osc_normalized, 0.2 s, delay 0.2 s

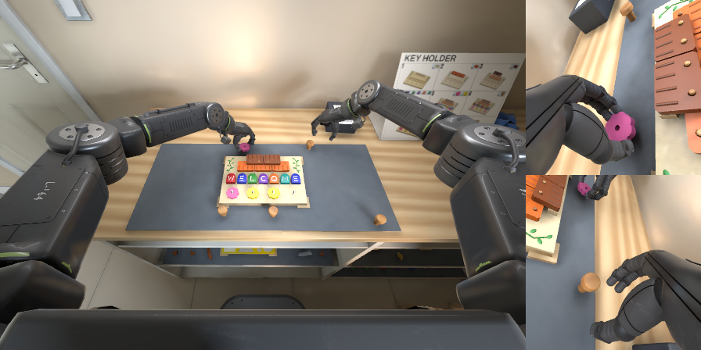R 660 -215 76, 0 0 -100, 50 87 0, 47, tips 12 9 105, 20 69 106, 5 69 105, -8 34 56, -18 32 50. L 644 69 35, 0 0 -100, -57 82 0, 32, tips 13 -17 104, 20 -62 105, 5 -63 105, -8 -34 52, -17 -33 47. Base. Head 0 54. Camera 129 0 566, 59 0 -81, 0 -100 0

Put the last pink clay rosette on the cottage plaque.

[0.000, 0.000, 0.000, 0.000, 0.000, 0.000, -0.17, 0.000, 0.000, 0.000, 0.000, 0.000, 0.000, 0.000, 0.000, 0.000, 0.000, 0.000, 0.000, 0.000, 0.000, 0.000, -0.179, -0.153, 0.046, 0.001, -0.002, 0.047, 0.56, -0.001, -0.017, -0.011, 0.000, 0.000, 0.000, 0.003, -0.003, 0.006, 0.001, 0.001, -0.010, -0.003, 0.000, -0.010, 0.000, 0.000, 0.000, 0.000, 0.000]
